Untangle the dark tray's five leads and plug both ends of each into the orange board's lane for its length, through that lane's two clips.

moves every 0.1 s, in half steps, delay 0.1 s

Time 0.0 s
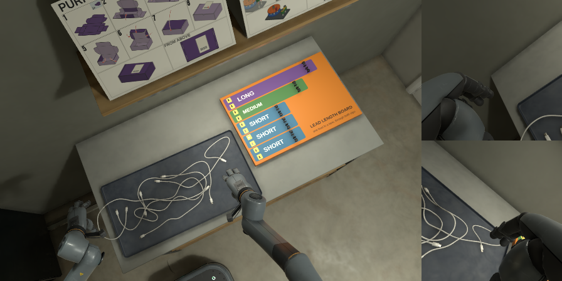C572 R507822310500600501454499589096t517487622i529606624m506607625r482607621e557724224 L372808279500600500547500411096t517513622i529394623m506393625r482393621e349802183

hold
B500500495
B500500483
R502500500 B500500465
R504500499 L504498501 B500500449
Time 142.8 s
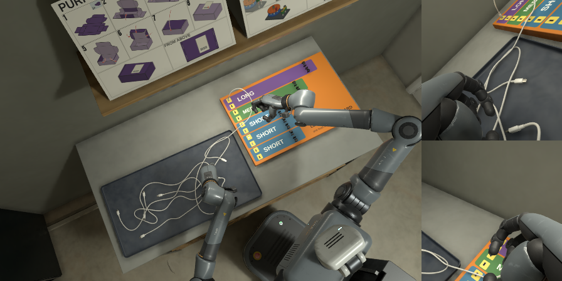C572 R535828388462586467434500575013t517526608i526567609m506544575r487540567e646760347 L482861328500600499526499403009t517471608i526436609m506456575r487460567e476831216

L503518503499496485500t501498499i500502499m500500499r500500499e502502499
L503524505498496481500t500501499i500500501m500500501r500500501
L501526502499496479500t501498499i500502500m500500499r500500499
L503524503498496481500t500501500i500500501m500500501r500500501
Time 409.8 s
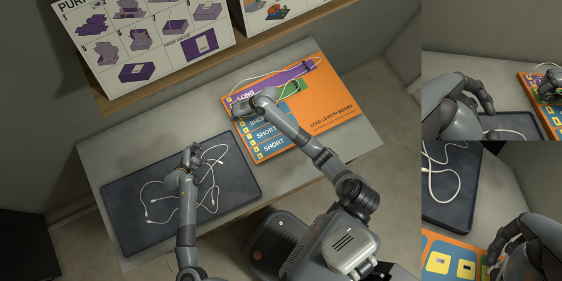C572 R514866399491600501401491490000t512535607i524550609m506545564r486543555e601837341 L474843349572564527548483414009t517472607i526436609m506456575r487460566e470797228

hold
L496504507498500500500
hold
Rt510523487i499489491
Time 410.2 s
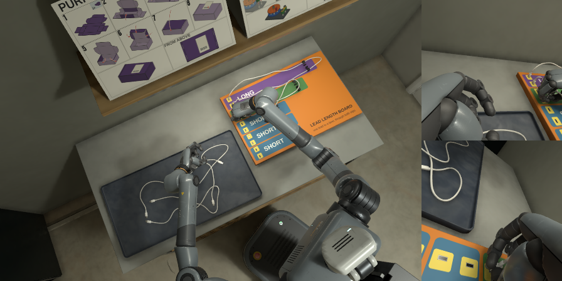C572 R515868399492600501401492491000t512541604i523538600m506545563r486543555e601837341 L474843349572564527548483414009t517472607i526436609m506456575r487460566e470796229

Ri500498503
R488520499 L491506502
Ri500499502
R488516499t509518488i500500501
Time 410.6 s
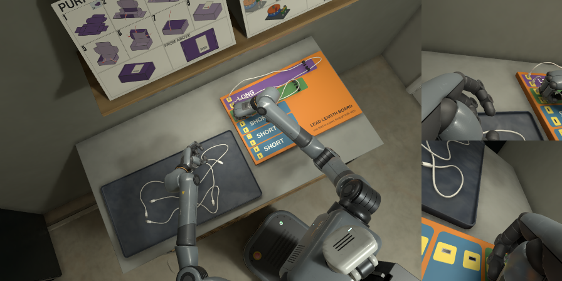C572 R516868399491600502401492491000t512544604i523530594m506545564r486543556e602837341 L474843350572564527548483414009t517472607i526436609m506456575r487460566e470796229

R488504497t508516490i500502503 L495506503
R491494496t508514491i500503504r500500501
Rt507506496i501512509m500499503r500499504
Rt503492501i502522511m500498508r500499505 L498500501
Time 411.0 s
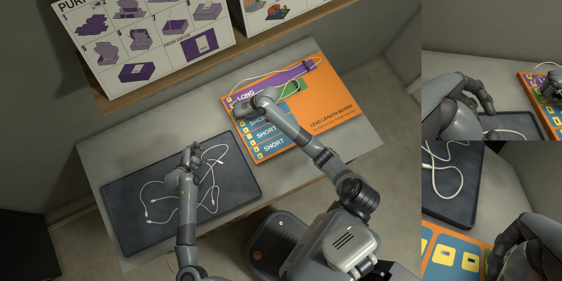C572 R515867399492600501401492491000t512545605i523531596m506545564r486543556e602837341 L474843350572564527548482414009t517472607i526436609m506456575r487460566e470796228

R494502499t502485504i503530513m500500508r500498509 L501500502
Rt503483504i503531512m500500506r500499509
Rt505484503i503529510m500501506r500499509
R501506504t505493500i502517504m500500505r500500507 L501502504
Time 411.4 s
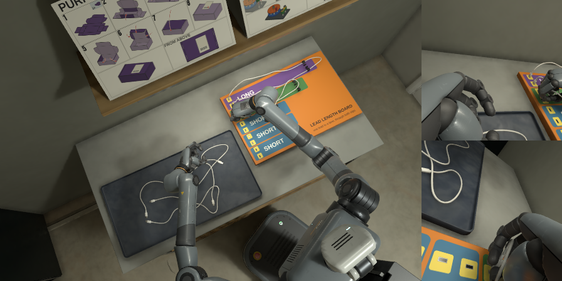C572 R514866398492600500401492490000t513537607i524550604m506544571r487540562e601837341 L474843349572564527548482414009t517472607i526436609m506456575r487460566e470796228

R503504503t502500499i500506501
R503504503t501503499i500495499m500500499r500501503
Ri499492498m500500499
Rr500501500
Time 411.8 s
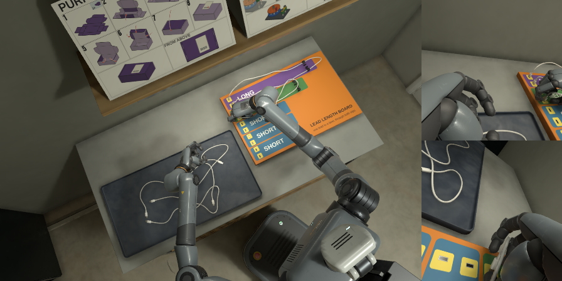C572 R515867398492600500401492490012t518528608i526570610m506544576r487540569e602837341 L474843350572564527548482414009t517472607i526436609m506456575r487460566e470796228

Ri500497500
R500504502r500500499
R498504501r500500499 L496502499
Rr500499499
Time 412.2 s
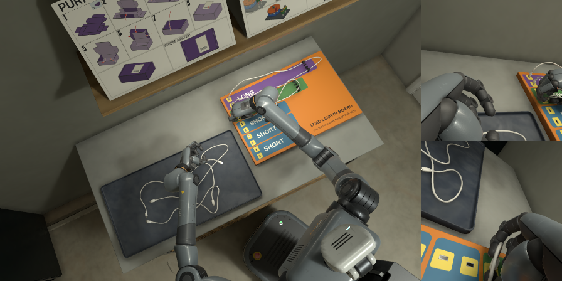C572 R515867398492600500401492490007t518530608i525563609m506544575r487541569e602837341 L474843350572564527548482414009t517472607i526436609m506456575r487460566e470796229

Rr500500499
Rr500500499
Rr500500499 L501500502
hold
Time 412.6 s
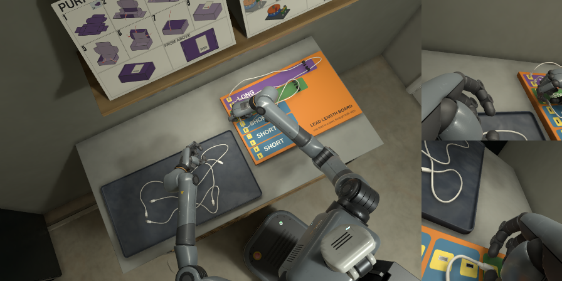C572 R514867398492600500401492490007t518530608i525563609m506544575r487540567e602837341 L474843350572564527548482414009t517472607i526436609m506456575r487460566e470796229

hold
hold
hold
R501504502
